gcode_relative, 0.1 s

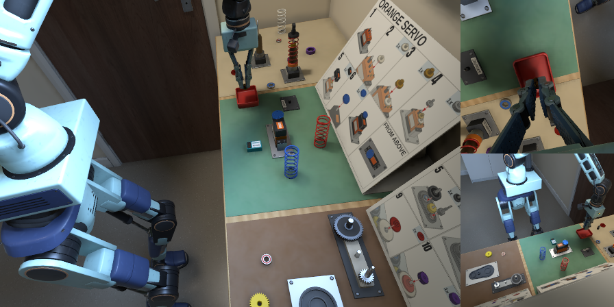R 521 274 75, -1 2 -100, -99 11 1, 8. Base. Camera 422 -460 589, 1 66 -75, 98 -17 -14

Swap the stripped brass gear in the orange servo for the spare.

G91 G1 X0.5 Y-0.9 Z-7.0 A0.0 B0.0 C0.0 S0.0
